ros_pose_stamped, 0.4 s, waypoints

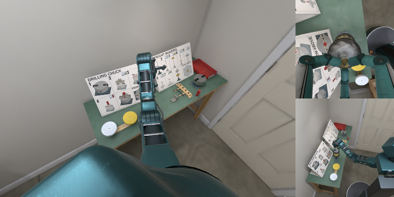R 455 438 264, 0 0 -100, -85 -53 0, 18, tips 0 -18 135, 14 8 137, -15 9 136. Base. Head 46 52. Camera 82 54 825, 42 44 -79, 72 -69 0
pose: {position: {x: 0.4553, y: 0.4379, z: 0.2640}, orientation: {x: -0.875, y: 0.484, z: 0.000, w: 0.002}}
gripper: {position: 0.0181}
thumb: {thumb_x: 0.0000, thumb_y: -0.0175, thumb_z: 0.1355}
index: {index_x: 0.0145, index_y: 0.0084, index_z: 0.1367}
middle: {middle_x: -0.0154, middle_y: 0.0089, middle_z: 0.1363}
base: {forward: 0.0000, left: 0.0000, turn_left: 0.000}
head: {pan: 0.806, tilt: 0.913}

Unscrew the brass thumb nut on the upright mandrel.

pose: {position: {x: 0.4543, y: 0.4382, z: 0.2628}, orientation: {x: -0.622, y: 0.783, z: -0.001, w: 0.000}}
gripper: {position: 0.0288}
thumb: {thumb_x: 0.0000, thumb_y: -0.0235, thumb_z: 0.1355}
index: {index_x: 0.0184, index_y: 0.0106, index_z: 0.1367}
middle: {middle_x: -0.0201, middle_y: 0.0113, middle_z: 0.1362}
